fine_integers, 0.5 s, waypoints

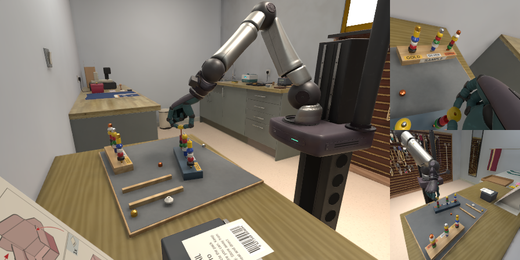R 553 -46 113, 7 8 -99, 77 -64 0, 11, tips 17 25 106, 19 59 108, 7 45 65, -10 41 58, -22 41 53. Base. Camera 704 667 334, -27 -92 -30, -96 29 -2
55264,-4590,11328,-28011,-13183,-1466,1149,1684,2513,10649,1858,5850,10806,662,4474,6482,-1040,4148,5800,-2177,4084,5270,0,0,0

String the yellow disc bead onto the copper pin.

55221,-4551,8738,-28010,-13183,-1460,0,1784,2713,10549,1935,5374,10586,663,4482,6484,-1040,4248,5700,-2120,4094,5320,-1,-8,0
